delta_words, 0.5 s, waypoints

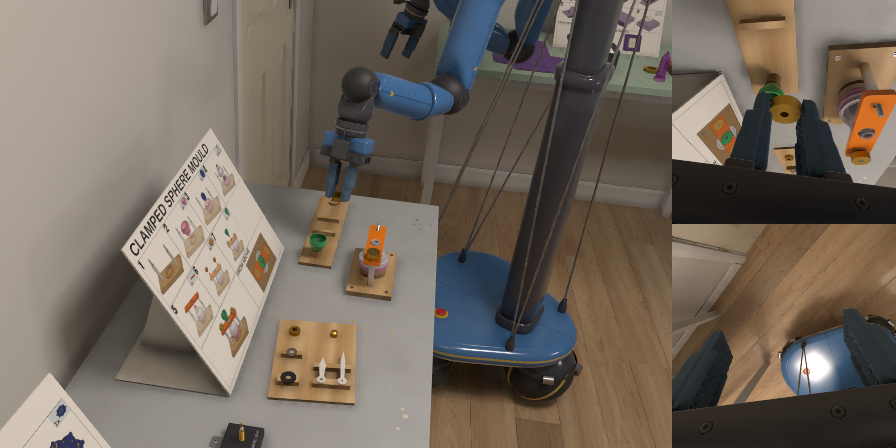R 222 650 1987, -30 95 5, 70 19 69, 94. L 47 695 1202, -14 94 -31, 91 -1 -42, 24. Base. Camera 1623, 3 54 84, 100 -6 0

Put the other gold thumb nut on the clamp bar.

L right 80 down 7 near 54 tipnear 2 ccw 15 tipleft 1 close 5 B500500500
